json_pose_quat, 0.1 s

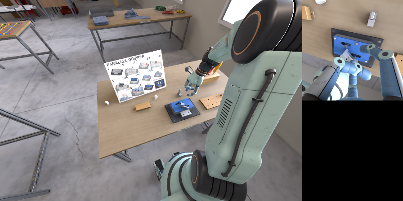R 390 -184 136, 0 29 -96, -38 -89 -27, 38, tips 0 28 102, 23 13 147, -23 14 146. Base. Camera 41 186 658, 55 -19 -81, -32 -95 0
{"arm": {"position": [0.390, -0.184, 0.136], "rotation": [0.142, -0.971, 0.192, 0.026], "gripper": 0.038, "thumb": [0.000, 0.028, 0.102], "index": [0.023, 0.013, 0.147], "middle": [-0.023, 0.014, 0.146]}, "base": [0.000, 0.000, 0.000]}

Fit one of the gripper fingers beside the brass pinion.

{"arm": {"position": [0.380, -0.179, 0.137], "rotation": [0.169, -0.982, 0.083, 0.006], "middle": [-0.023, 0.013, 0.146]}}
